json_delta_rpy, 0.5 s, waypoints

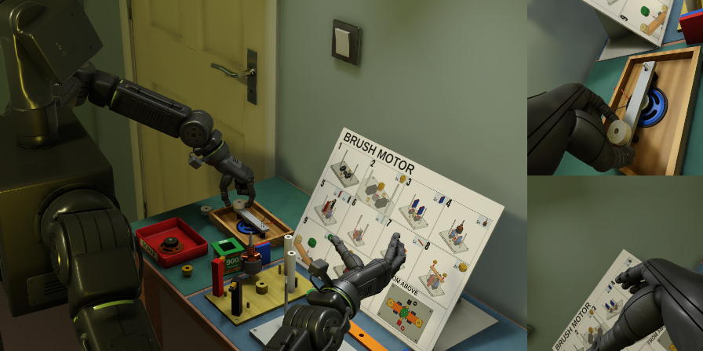R 505 -220 250, 42 89 16, 90 -43 1, 81, tips 13 -10 103, 18 89 104, 3 90 105, -11 90 102, -24 88 86. L 520 311 52, -2 2 -100, -86 52 3, 21, tips 13 -16 104, 13 -62 105, 5 -37 61, -8 -34 52, -18 -33 47. Base. Camera -98 -1059 884, 40 80 -45, 90 -45 0

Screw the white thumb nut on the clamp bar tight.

{"right": {"position": {"x": 0.1, "y": -0.1, "z": 0.0}, "rotation": {"roll": -0.1, "pitch": 0.1, "yaw": 0.0}}, "left": {"position": {"x": 2.0, "y": -1.5, "z": 1.9}, "rotation": {"roll": -0.7, "pitch": -1.3, "yaw": 63.1}, "grip": 0.27, "thumb": {"thumb_x": -0.6, "thumb_y": 0.6, "thumb_z": 0.5}, "index": {"index_x": 0.0, "index_y": 0.3, "index_z": 0.0}, "middle": {"middle_x": -0.5, "middle_y": -0.1, "middle_z": 1.2}, "ring": {"ring_x": 0.0, "ring_y": 0.0, "ring_z": 3.0}, "little": {"little_x": 0.3, "little_y": 0.1, "little_z": 2.0}}}
